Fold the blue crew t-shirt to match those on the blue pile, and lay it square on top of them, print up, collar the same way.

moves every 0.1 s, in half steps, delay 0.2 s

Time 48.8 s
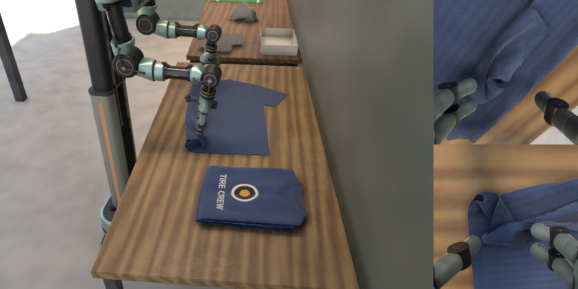C535 R483709574480598503508498600050t500467645i512533646m488533646e417642584 L484708684479598499425484436061t500540645i512462647m488461647e418642698

R483504500499500501500t500504500i500497500m500498500 L479506499508466500500
R484506499497500500500t500499501i500500501m500500501 L479506499510464501500
R486510500 L480510500508466500500
R484512502i500501500 L480512500508468500500
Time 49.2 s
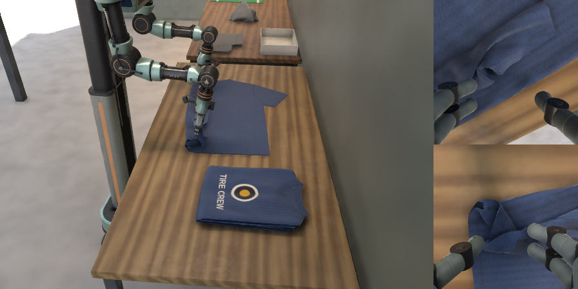C535 R481710574479598503508499600044t500469645i512531646m488531646e415642585 L480710684479598499441487420061t500540645i512462647m488461647e414641697

R483514500t500499500 L480518500507470501500
R482518499 L482520499507470498500
R483520500 L482522499507468498500
R486520500 L483522500508468500500
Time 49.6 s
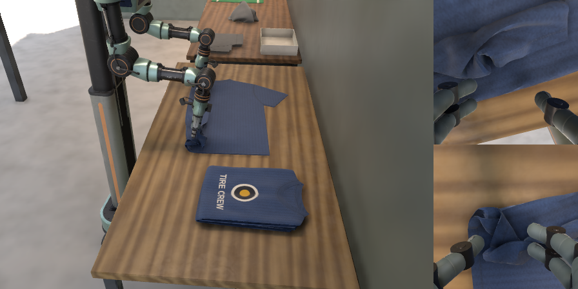C535 R477714574480598502508500600046t500468646i512531647m488531647e412643585 L476713684479598500465492407061t500540645i512462647m488461647e411640696

R489518500 L489520500508470500500
R492518500 L492518500507472498500
R494514500 L497516500504482498500
R499512499 L500514500
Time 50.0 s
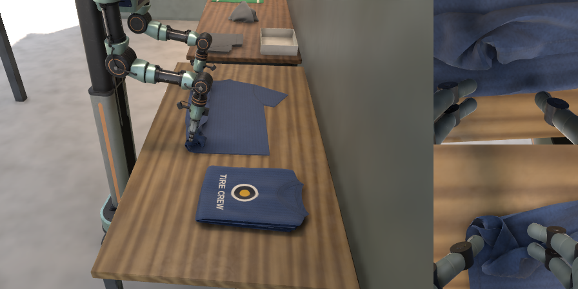C535 R475717574480598502508500600046t500468646i512531646m488531647e410643585 L473717684479598501484498401061t500540645i512462647m488461647e410640696

R501510499 L504508501
R503508500 L503508500
R506504500 L508506500
R507504501 L513504498500500500500
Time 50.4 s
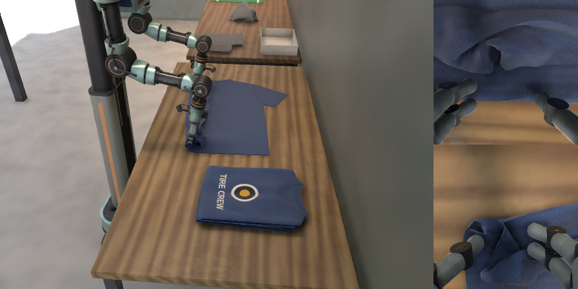C535 R475721574479598502508500600046t500468646i512531646m488531647e411643584 L474721684479598501492500400061t500540645i512462647m488461647e411640696

R510502501 L517500500
R514502500 L521500498
R517502497 L525500499
R520502497 L528502499
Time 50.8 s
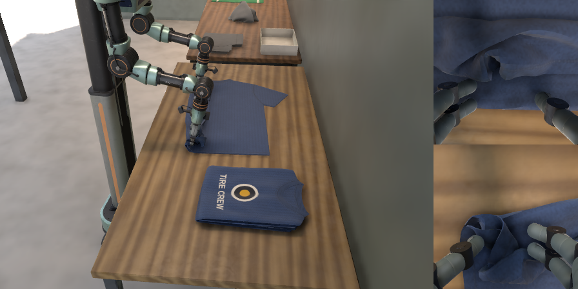C535 R477722574480598502508500600046t500468646i512531646m488531647e413643584 L476722684479598501492500400061t500540645i512462647m488461647e414641696

R521500498 L531500499
R521500498 L532500498
R521500498 L532500498
R523500497 L532500498
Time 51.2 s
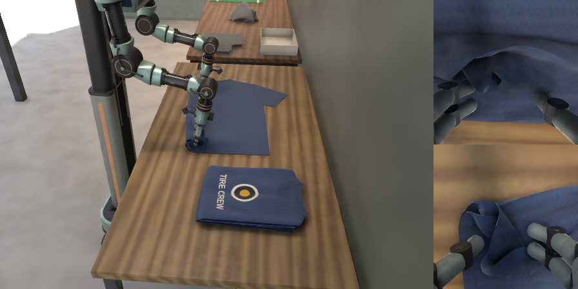C535 R481722573480598502508500600046t500468646i512531646m488531647e419642583 L483722684479598501492500400061t500540645i512462647m488461647e421642695

R521500495 L532500498
R523500494 L532500498
R523502494 L532502498
R523500497 L532500498
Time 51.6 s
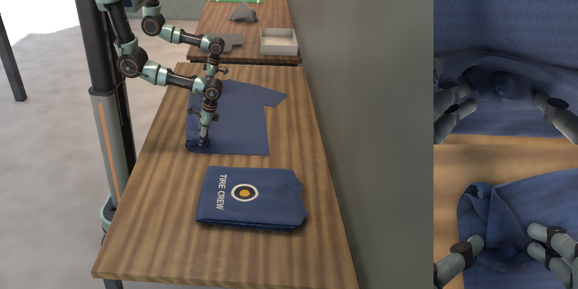C535 R486723573480598502508500600046t500468646i512531646m488531647e422642582 L490722684479598501492500400061t500540645i512462647m488461647e427643695

R513500498 L521500498
L507498501
R497498500
hold
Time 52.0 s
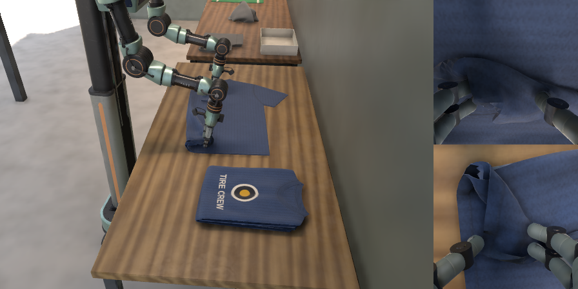C535 R490723572479598502508500600046t500468646i512531646m488531647e427641581 L496723683479598501492500400061t500540645i512462647m488461647e433643695

hold
hold
L499500499
hold
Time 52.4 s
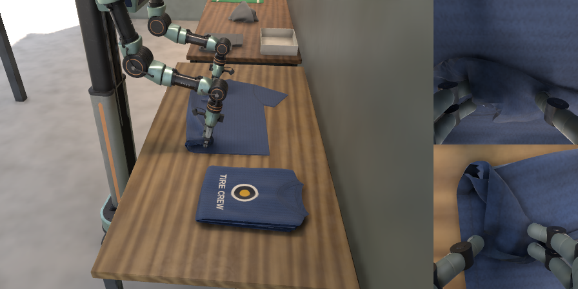C535 R490723572480598502508500600046t500468646i512531646m488531647e427641581 L496723683479598501492500400061t500540645i512462647m488461647e433643695

R504498498 L506498500
R511500497 L518498501
R518500495 L528498499
R521500495 L531498499
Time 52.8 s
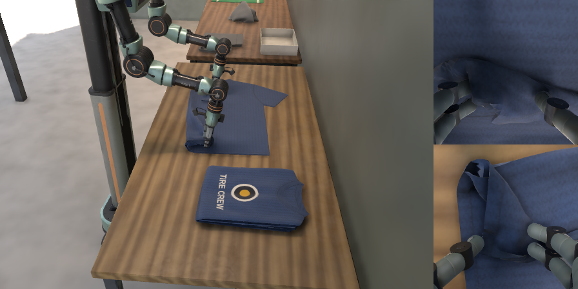C535 R491723572480598502508500600046t500468646i512531646m488531647e428641581 L498723683479598501492500400061t500540645i512462647m488461647e435643695

R520500497 L530498501
R520500497 L528498499
R518498495 L528498499
R518498495 L527498498
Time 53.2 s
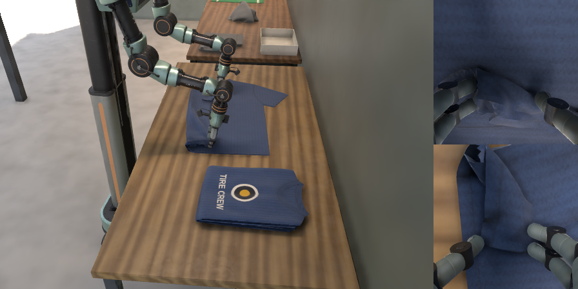C535 R495724571479598502508500600046t500468646i512531646m488531647e432640580 L504723683479598501492500400061t500540645i512462647m488461647e440642695

R518498495 L528498499
R521498495 L528498499
R521498495 L528498499
R521498495 L528496499
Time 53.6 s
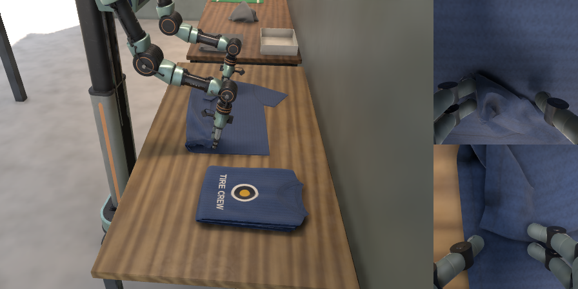C535 R500724570479598502508500600046t500468646i512531646m488531647e437639579 L510723683479598501492500400061t500540645i512461647m488461647e446641694

R520498494 L528496499
R520498494 L527498501
R521498495 L527498501
R521498495 L527496498
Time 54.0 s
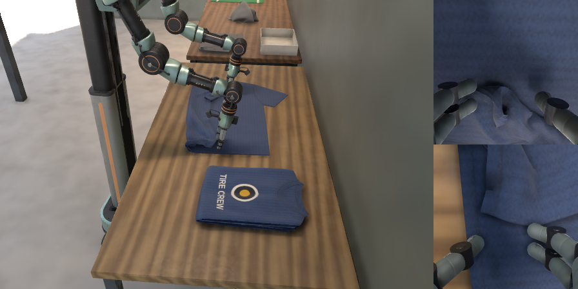C535 R504724569479598502508500600046t500468646i512531646m488531647e442636577 L516723683479598501492500400061t500540645i512461647m488461647e453639693

R521498495 L524496498
R518498495 L527496498
R518496495 L524496498500500497500
R517494497500500497500 L524494498500500494500
